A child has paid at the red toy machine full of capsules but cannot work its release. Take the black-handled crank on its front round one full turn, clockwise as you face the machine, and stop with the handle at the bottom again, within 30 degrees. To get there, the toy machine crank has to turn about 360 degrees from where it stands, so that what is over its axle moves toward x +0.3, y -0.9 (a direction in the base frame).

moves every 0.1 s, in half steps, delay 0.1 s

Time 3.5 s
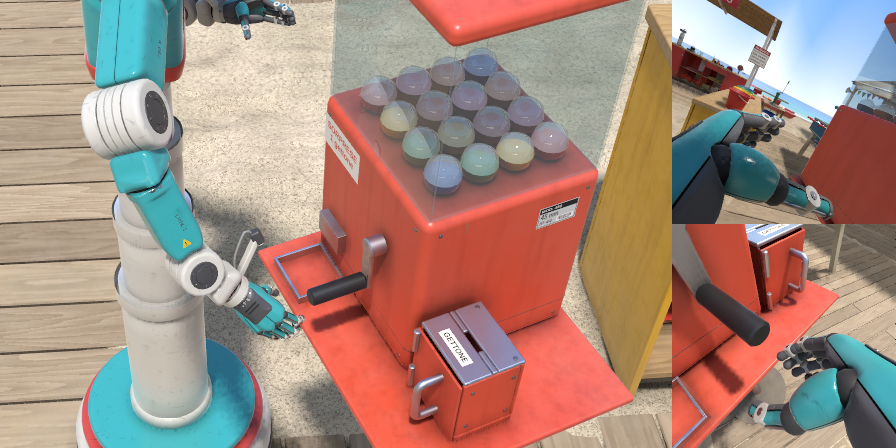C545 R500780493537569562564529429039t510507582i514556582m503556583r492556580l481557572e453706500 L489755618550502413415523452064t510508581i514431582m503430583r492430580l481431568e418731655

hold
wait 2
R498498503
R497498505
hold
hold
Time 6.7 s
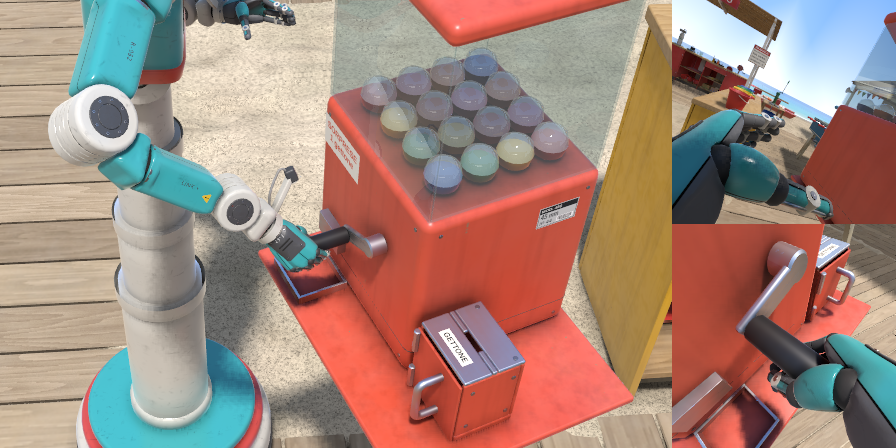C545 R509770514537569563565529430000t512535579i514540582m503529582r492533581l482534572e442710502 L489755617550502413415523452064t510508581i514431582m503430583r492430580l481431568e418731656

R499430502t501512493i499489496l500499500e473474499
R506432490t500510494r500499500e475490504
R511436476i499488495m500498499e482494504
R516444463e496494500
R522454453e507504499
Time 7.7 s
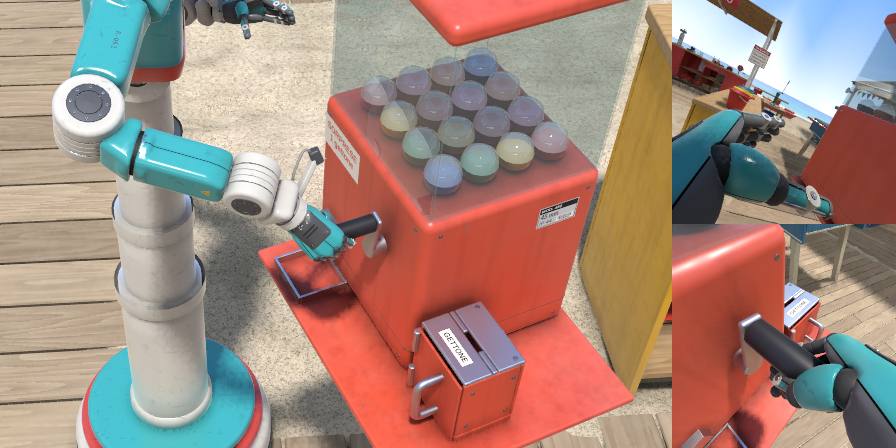C545 R518750497537569562565529430000t510535579i513540581m503525579r492532581l482533572e442709502 L489755618550502413415523452064t510508581i514431582m503430583r492430580l481431568e418731655

R519544454
R514554462
R509562475t502511494
R502568492
R496568507t502510495
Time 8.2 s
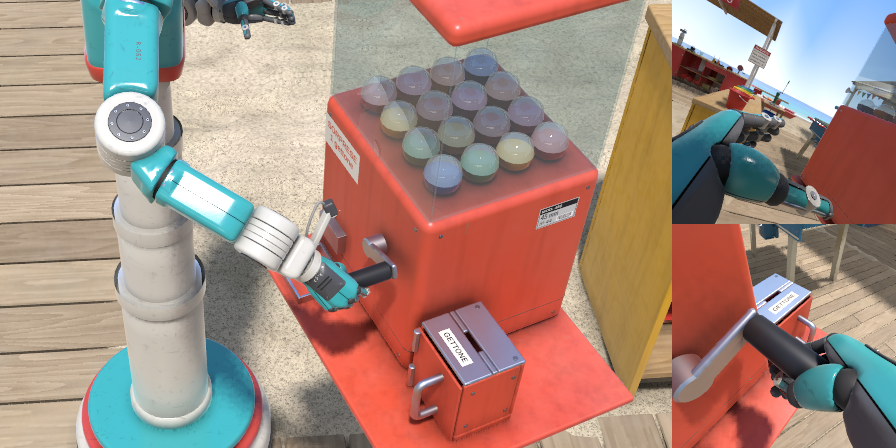C545 R522763488537569562565528429000t510536578i514539581m503525579r492532581l482533572e453716504 L489756618550502413415523452064t510508581i514431582m503430583r492430580l481431568e418731655

R487566523
R481558538
R475546548i500490496
R471532555
R473518556i500489495
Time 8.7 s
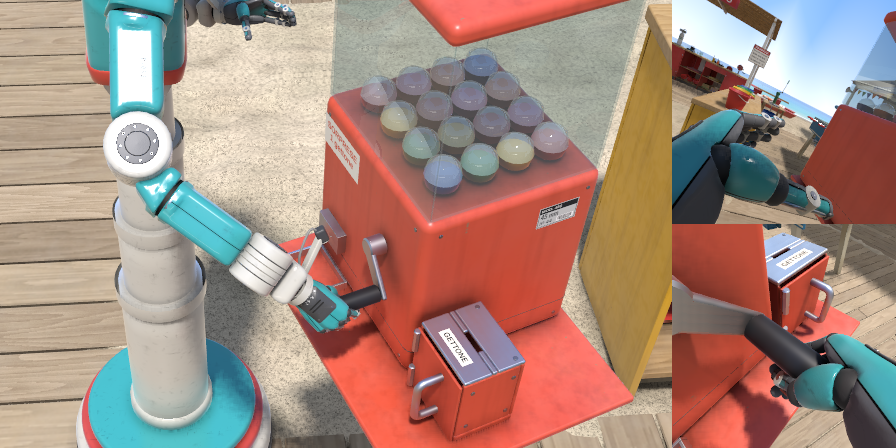C545 R519778494536569563565530430000t510536578i514539581m503525579r492532581l482533572e453725509 L490755617550502413415523452064t510508581i514431582m503430583r492430580l481431568e418731656

R476506546i499489495
R484498532t502508496i499488495
hold
hold
R496496502t503510495m500498500
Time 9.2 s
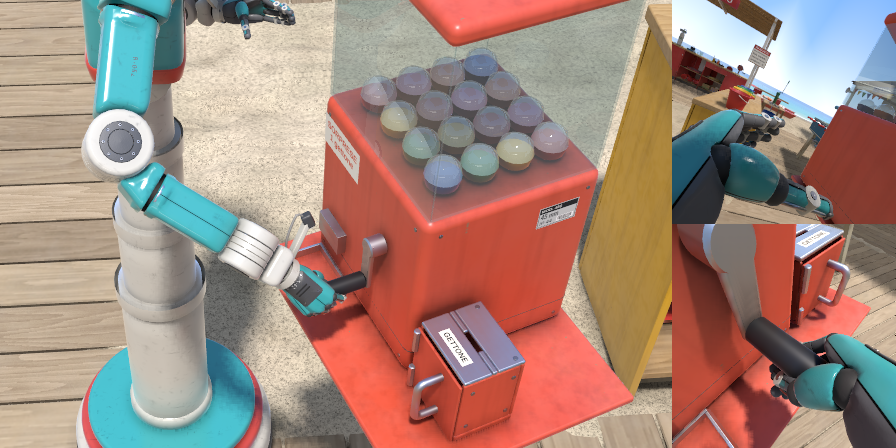C545 R515780501537569563565530430000t510536579i514539581m503525579r492532581l482533572e447725509 L489756618550502413415523452064t510508581i514431582m503430583r492430580l481431568e418731656

Rm500499500
hold
R498498503t501505497i499494498
R496500502t499500500i500499500m500500499
R495498502t499498500i500502500m500502500r500502500l500502500
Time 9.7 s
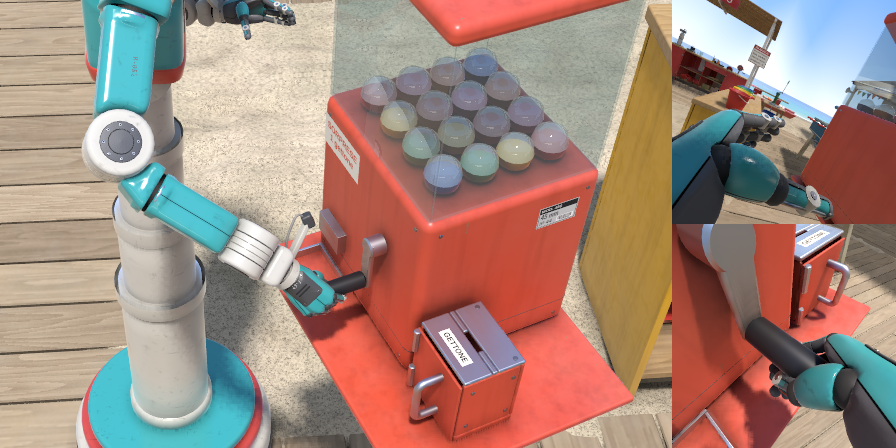C545 R515780501537569563565529430000t511535579i514540582m503525580r492532581l482533572e447725509 L489755618550502413415523452064t510508581i514431582m503430583r492430580l481431568e418731656

R491498500t499496500i500504500m500504500r500505500l500504500
R483498497t499487501i500511500m499514501r500515501l500511500
R471500490t499468502i500526500m499527503r500526500l501519501
R457500483t498459502i500525500m499538504r500529501l499529497
R443498475t499469501i500517500m500529503l500522496
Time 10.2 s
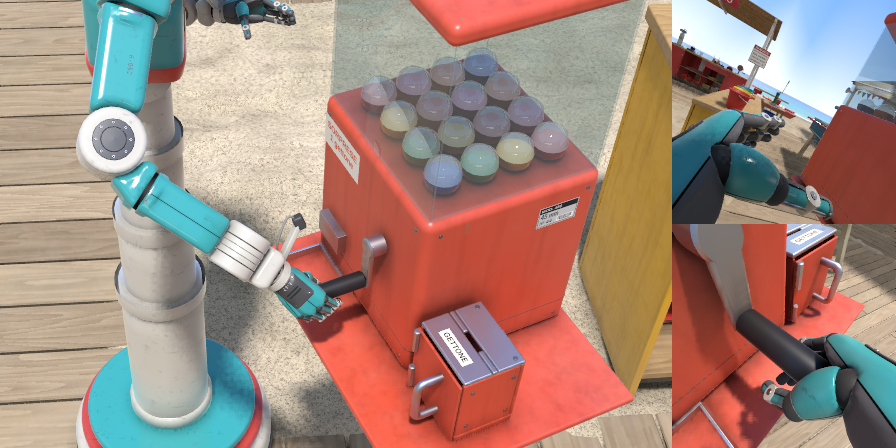C545 R511780500537569562565529430025t510516582i514558583m503543582r492550582l481548574e445725510 L489756618550502413415523452064t510508581i514431582m503430583r492430580l481431568e418731655

R432498471m500520500r500514498
R425500467r500507498l501507496
R430500470l500504498
R443498475l500502499
R461498483
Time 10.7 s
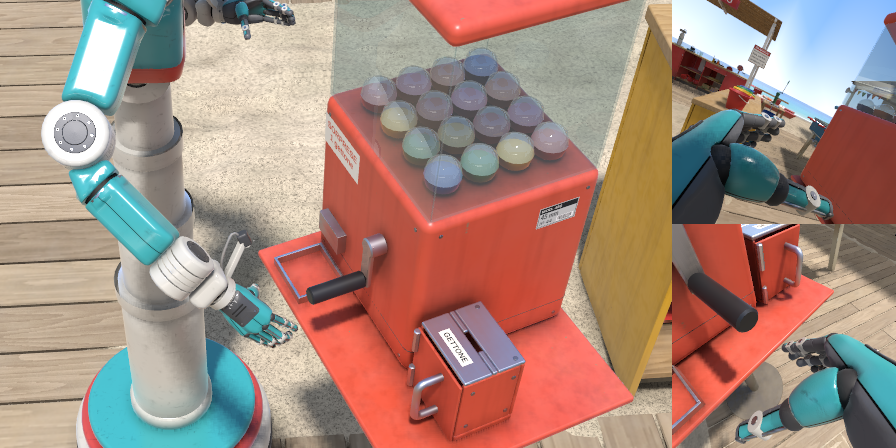C545 R494780492537569562565529429064t510493581i514568583m502570583r492570580l481568568e435725513 L489755618550502413415523452064t510508581i514431582m503430583r492430580l481431568e418731655

R481498494l500501500
Rl500501500
hold
hold
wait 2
R502500501
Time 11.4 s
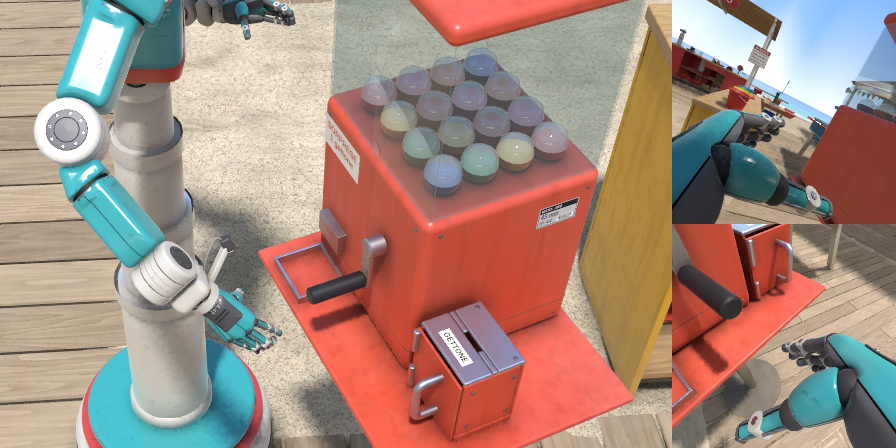C545 R490780490537569562565529429064t510493581i514568583m502570583r492570580l481569568e433725513 L489755618550502413415523452064t510508581i514431582m503430583r492430580l481431568e418731655

hold
hold
hold
hold
hold
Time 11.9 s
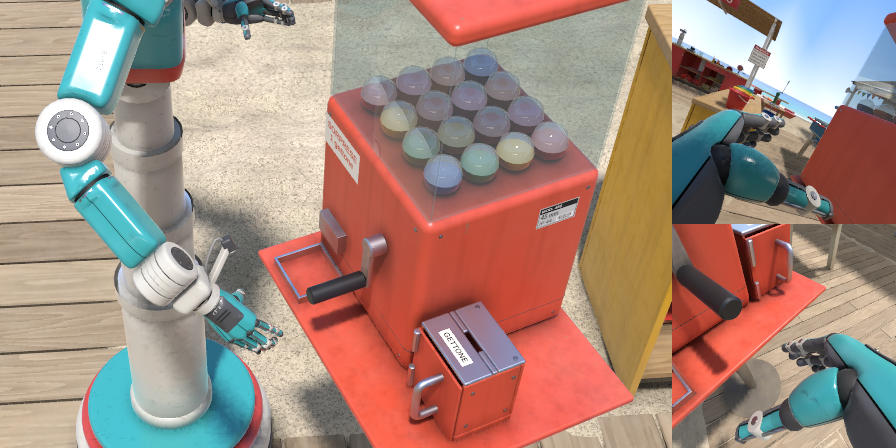C545 R491780490537569562565529429064t510493581i514568583m502570583r492570580l481569568e434725513 L489755618550502413415523452064t510508581i514431582m503430583r492430580l481431568e418731655

hold
hold
hold
hold
hold
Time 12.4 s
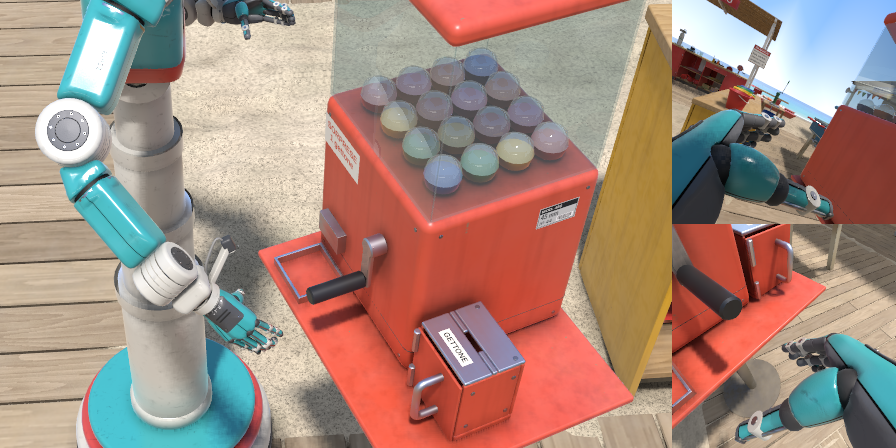C545 R491780490537569562565529429064t510493581i514568583m502570583r492570580l481569568e434725513 L489755618550502413415523452064t510508581i514431582m503430583r492430580l481431568e418731655

done
